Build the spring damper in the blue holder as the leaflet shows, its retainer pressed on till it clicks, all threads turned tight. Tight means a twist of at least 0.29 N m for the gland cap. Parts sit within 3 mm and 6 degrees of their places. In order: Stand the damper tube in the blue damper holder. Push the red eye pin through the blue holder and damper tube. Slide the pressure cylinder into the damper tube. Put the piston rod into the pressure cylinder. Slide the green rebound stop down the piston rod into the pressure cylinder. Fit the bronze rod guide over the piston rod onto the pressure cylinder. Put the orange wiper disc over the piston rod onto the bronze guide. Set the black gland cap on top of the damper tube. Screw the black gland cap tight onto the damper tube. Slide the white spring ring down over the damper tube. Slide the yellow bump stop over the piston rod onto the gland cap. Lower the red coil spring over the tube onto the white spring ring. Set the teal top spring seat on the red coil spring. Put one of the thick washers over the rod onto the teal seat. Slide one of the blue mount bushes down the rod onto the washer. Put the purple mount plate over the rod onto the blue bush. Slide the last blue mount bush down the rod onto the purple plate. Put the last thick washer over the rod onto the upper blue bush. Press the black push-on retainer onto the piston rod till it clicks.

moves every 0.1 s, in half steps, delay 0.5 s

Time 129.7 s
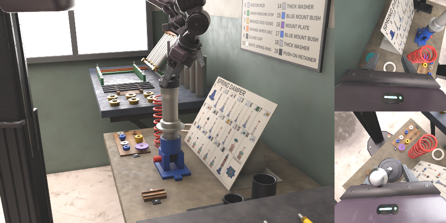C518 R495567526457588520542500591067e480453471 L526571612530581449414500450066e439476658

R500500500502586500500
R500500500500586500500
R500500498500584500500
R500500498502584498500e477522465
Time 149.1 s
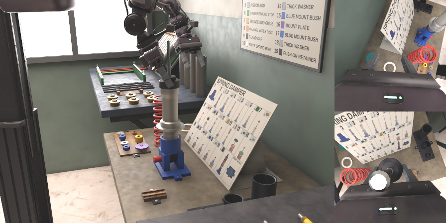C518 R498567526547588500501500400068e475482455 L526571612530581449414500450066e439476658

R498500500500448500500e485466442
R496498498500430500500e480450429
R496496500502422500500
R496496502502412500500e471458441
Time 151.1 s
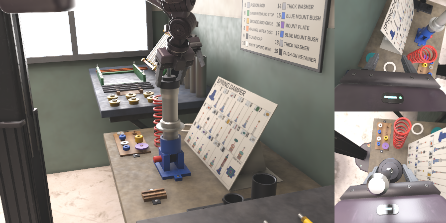C518 R496568527480588542590500543068e474460447 L526571612530581449414500450066e438476658

R498498496500518500500
R498498496500536500500
R500498496500550500500e485512466
R500498496500556500500
R498498496500546500500
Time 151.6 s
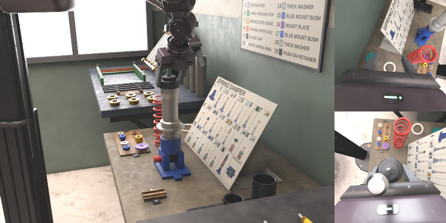C518 R496568527480588542591500542068e474460447 L526571613530581449414500450066e438476658

R498498496502532500500
R498498496500526500500
R498498496500524500500
R498498496500524500500
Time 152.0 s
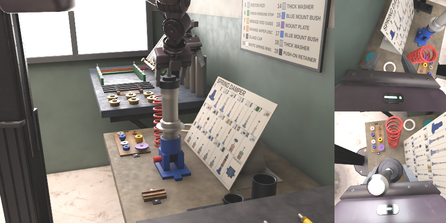C518 R496568527493589546599500514068e470462440 L526571612530581449414500450066e439476658

R498498496500524500500
R496498496502524500500
R496498496502524500500
R496498496500524500500
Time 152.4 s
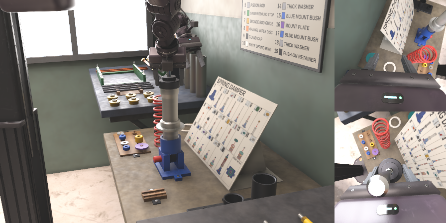C518 R496568527505589546599500489068e468464436 L526571613530581449414500450066e439476658

R496498496500522500500
R496498496500518500500
R496498496500514500500
R498498498500498500500
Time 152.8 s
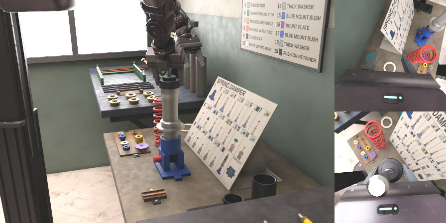C518 R497568527513588545596500472068e467466435 L526571612530581449414500450066e439476658

hold
hold
hold
hold
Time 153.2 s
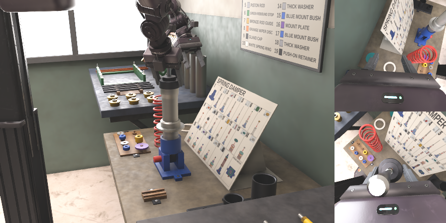C518 R497568527519588543592500460068e466467434 L526571613530581449414500450066e439476658

R496496496502508498500
R496496496502518498500
R496496496500522500500
R498496496500522500500
R496496496500520500500
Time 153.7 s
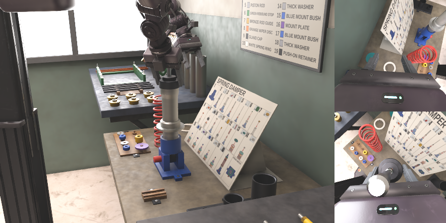C518 R497568527518589543592500461068e466467435 L526571612530581449414500450066e439476658

R496498498500500500500
hold
hold
hold
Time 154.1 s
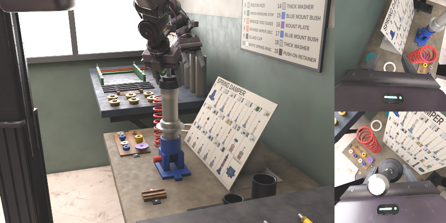C518 R497568527523588541588500452068e466468434 L526571612530581449414500450066e439476658

hold
R496498496500498500515
hold
hold
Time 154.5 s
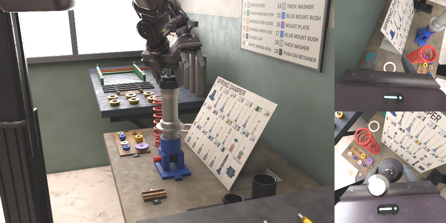C518 R497568527523588540587500450068e466468434 L526571612530581449414500450066e439476658

hold
L498498498500500500540
R492490490 L508490494496496500540
R485478474 L524478489492488500540
R477466453 L536470485490480502540
R469456437 L542466481488474502531
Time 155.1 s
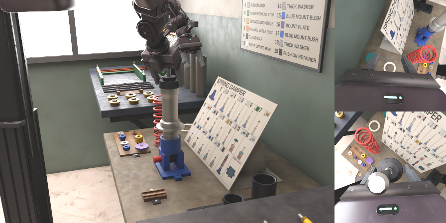C518 R497568527523588541587500451083e466468434 L526571612530581449414500450066e439476658

R484456424502500498500 L538476483488468498500
R508462416504500498500 L528492487490464496500
R530470415504500498500 L516510494492464496500
R546476417506500498500 L504526502496464494500
